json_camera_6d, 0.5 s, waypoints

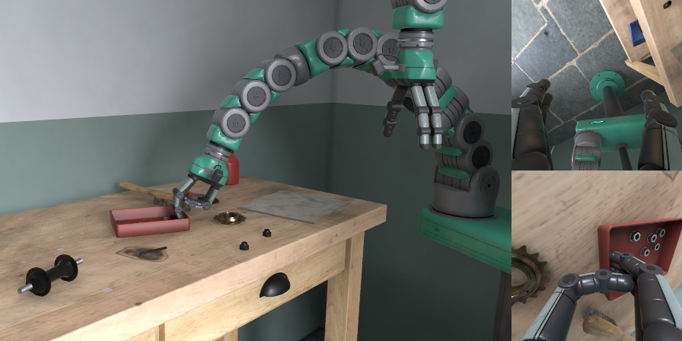R -155 106 1175, -41 91 3, -83 -36 -42, 0, tips 0 28 104, 12 21 147, -12 21 147. L 270 -64 898, -2 98 20, -22 -20 96, 126, tips 0 75 145, 12 -74 147, -12 -74 147. Camera 357, 2 -98 -20
{"right": {"position": [-0.155, 0.106, 1.175], "rotation": [0.373, 0.191, -0.908, -0.834, -0.360, -0.418], "gripper": 0.000, "thumb": [0.000, 0.028, 0.104], "index": [0.012, 0.021, 0.147], "middle": [-0.012, 0.021, 0.147]}, "left": {"position": [0.270, -0.064, 0.898], "rotation": [-0.976, 0.019, -0.217, -0.216, -0.197, 0.956], "gripper": 0.126, "thumb": [0.000, 0.075, 0.145], "index": [0.012, -0.074, 0.147], "middle": [-0.012, -0.074, 0.147]}}

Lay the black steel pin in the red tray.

{"right": {"position": [-0.154, 0.081, 1.167], "rotation": [0.373, 0.189, -0.909, -0.842, -0.343, -0.417], "gripper": 0.000, "thumb": [0.000, 0.028, 0.103], "index": [0.012, 0.021, 0.147], "middle": [-0.012, 0.021, 0.146]}, "left": {"position": [0.270, -0.064, 0.898], "rotation": [-0.976, 0.019, -0.217, -0.216, -0.197, 0.956], "gripper": 0.126, "thumb": [0.000, 0.075, 0.145], "index": [0.012, -0.074, 0.147], "middle": [-0.012, -0.074, 0.147]}}
